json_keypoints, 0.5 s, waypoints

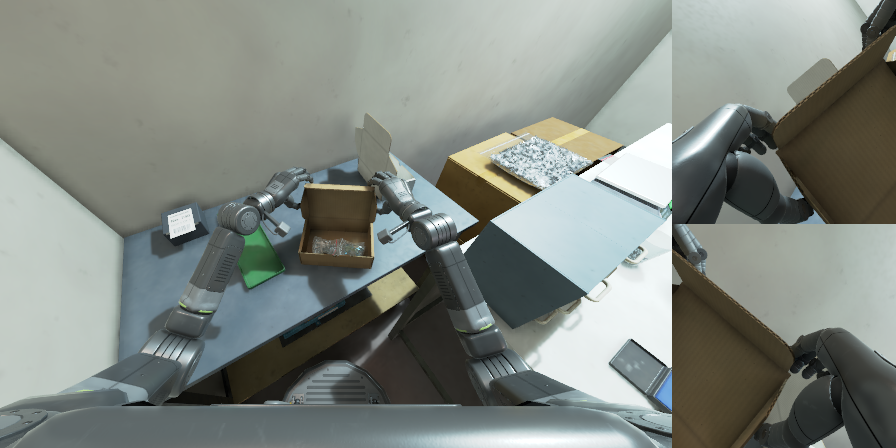R 557 -117 208, 63 25 -73, 68 28 68, 67, tips 18 5 125, 21 87 126, 4 87 125, -13 87 121, -27 89 109. L 576 98 207, 58 -36 -74, -62 40 -68, 66, tips 18 -6 125, 21 -87 126, 4 -87 125, -13 -87 121, -28 -90 109. Base. Head 0 50. Camera 69 1 663, 64 0 -77, 0 -100 0
{"right": {"points": [480.9, -147.7, 295.7, 527.1, -129.9, 178.0, 586.0, -105.1, 237.2], "thumb": [17.5, 5.1, 124.5], "index": [20.9, 87.3, 125.7], "middle": [4.2, 87.1, 125.2], "ring": [-13.0, 87.4, 121.2], "little": [-27.1, 88.9, 109.3]}, "left": {"points": [506.5, 140.4, 294.9, 548.8, 114.8, 177.4, 602.4, 80.5, 235.9], "thumb": [17.6, -5.7, 124.8], "index": [21.0, -86.9, 125.7], "middle": [4.2, -87.3, 125.3], "ring": [-12.5, -87.5, 121.4], "little": [-28.0, -89.5, 109.1]}, "base": [0.0, 0.0, 0.000], "head": [0.000, 0.872]}

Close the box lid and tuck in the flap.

{"right": {"points": [450.6, -147.7, 280.8, 498.6, -115.3, 168.2, 545.4, -83.9, 226.3], "thumb": [16.2, 11.8, 124.5], "index": [20.7, 85.8, 125.7], "middle": [4.2, 85.1, 125.1], "ring": [-13.0, 82.4, 121.2], "little": [-27.1, 84.9, 109.3]}, "left": {"points": [477.3, 144.2, 280.8, 520.2, 102.7, 170.7, 556.8, 67.3, 222.0], "thumb": [15.8, -17.1, 124.7], "index": [20.8, -82.8, 125.7], "middle": [4.2, -84.3, 125.3], "ring": [-12.5, -82.5, 121.4], "little": [-28.0, -84.6, 109.1]}, "base": [0.2, 0.1, 0.000]}
